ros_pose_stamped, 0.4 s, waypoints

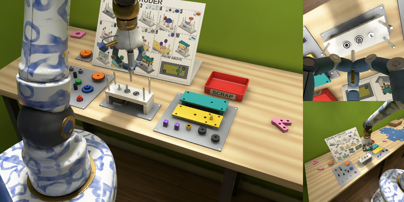R 456 -26 146, 2 1 -100, 87 48 2, 2, tips 0 -9 132, 7 4 132, -9 5 132. Base. Camera -343 -363 694, 75 25 -62, 31 -95 -1
pose: {position: {x: 0.4558, y: -0.0261, z: 0.1461}, orientation: {x: 0.508, y: 0.861, z: 0.007, w: 0.005}}
gripper: {position: 0.0023}
thumb: {thumb_x: 0.0000, thumb_y: -0.0093, thumb_z: 0.1319}
index: {index_x: 0.0066, index_y: 0.0041, index_z: 0.1323}
middle: {middle_x: -0.0091, middle_y: 0.0050, middle_z: 0.1317}
base: {forward: 0.0000, left: 0.0000, turn_left: 0.000}

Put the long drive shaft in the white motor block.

pose: {position: {x: 0.4494, y: -0.0414, z: 0.1158}, orientation: {x: 0.508, y: 0.861, z: 0.003, w: 0.005}}
gripper: {position: 0.0044}
thumb: {thumb_x: 0.0000, thumb_y: 0.0042, thumb_z: 0.1214}
index: {index_x: -0.0114, index_y: -0.0074, index_z: 0.1143}
middle: {middle_x: 0.0099, middle_y: -0.0055, middle_z: 0.1147}
base: {forward: 0.0002, left: 0.0000, turn_left: 0.000}
